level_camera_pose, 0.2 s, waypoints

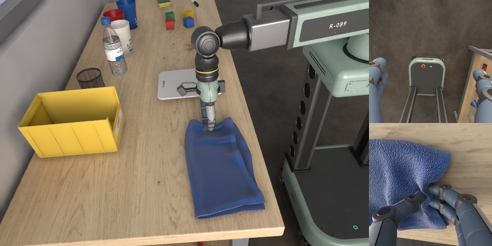R 24 567 614, 1 99 -14, -7 14 99, 1, tips 0 -14 146, 12 4 147, -12 4 146. L 672 386 225, 0 100 0, -100 0 -3, 126, tips 0 75 145, 12 -74 147, -12 -74 147. Camera 1486, -6 67 74, 100 9 0
R506642403501599486493514599001t500500500i500500500m500500500 L668596306500600500400500497126t500500500i500500500m500500500

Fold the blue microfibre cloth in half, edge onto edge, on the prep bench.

R506641403501599487493513599000t500531482i500475485m500477487
